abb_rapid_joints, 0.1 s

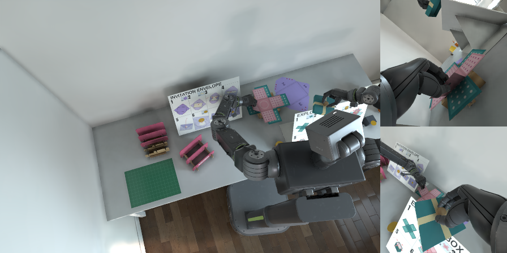R joints -5 93 -8 130 100 -36 13, 389 -239 345, -17 37 -91, 90 44 0, 15, tips 12 24 104, 20 51 105, 4 53 104, -8 36 47, -19 35 43. L joints 50 23 -85 44 -23 51 58, 537 56 96, 13 -49 -86, -2 87 -50, 0, tips 12 -33 104, 20 -41 104, 5 -41 105, -9 -36 47, -18 -36 42. Torso joints 877. Base. Camera -131 428 1556, 36 2 -93, -9 -99 -5
T_ROB_R: MoveAbsJ [-5.1,93.0,-8.3,129.6,99.8,-36.3,13.1], vmax, fine, tool0;
T_ROB_R: g_MoveTo 15.4;
T_ROB_R: Set_thumb [12.0,23.8,104.3];
T_ROB_R: Set_index [19.9,50.6,105.1];
T_ROB_R: Set_middle [4.4,53.0,104.4];
T_ROB_R: Set_ring [-8.1,36.2,46.8];
T_ROB_R: Set_little [-18.5,35.0,42.7];
T_ROB_L: MoveAbsJ [50.0,23.0,-84.8,43.9,-23.3,51.3,58.3], vmax, fine, tool0;
T_ROB_L: g_MoveTo 0.0;
T_ROB_L: Set_thumb [11.6,-32.6,103.7];
T_ROB_L: Set_index [20.2,-41.4,103.6];
T_ROB_L: Set_middle [5.1,-40.5,104.5];
T_ROB_L: Set_ring [-8.9,-35.8,46.6];
T_ROB_L: Set_little [-18.5,-35.6,42.4];
Set_torso [876.9];
Set_base [0.0,0.0,0.0];

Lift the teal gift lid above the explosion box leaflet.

T_ROB_R: MoveAbsJ [-5.2,92.7,-8.0,129.6,99.6,-36.6,13.2], vmax, fine, tool0;
T_ROB_R: g_MoveTo 0.0;
T_ROB_R: Set_thumb [13.7,43.5,97.4];
T_ROB_R: Set_index [18.4,42.1,102.1];
T_ROB_R: Set_middle [4.3,42.2,99.5];
T_ROB_R: Set_ring [-8.2,36.4,46.7];
T_ROB_R: Set_little [-18.3,35.0,42.6];
T_ROB_L: MoveAbsJ [50.0,23.3,-84.9,44.0,-23.3,51.5,58.3], vmax, fine, tool0;
T_ROB_L: Set_thumb [11.5,-61.4,88.6];
T_ROB_L: Set_index [17.7,-33.9,100.0];
T_ROB_L: Set_middle [2.9,-23.0,92.0];
T_ROB_L: Set_ring [-9.1,-36.0,46.3];
T_ROB_L: Set_little [-18.2,-35.5,42.3];
Set_base [-0.1,0.1,0.0];
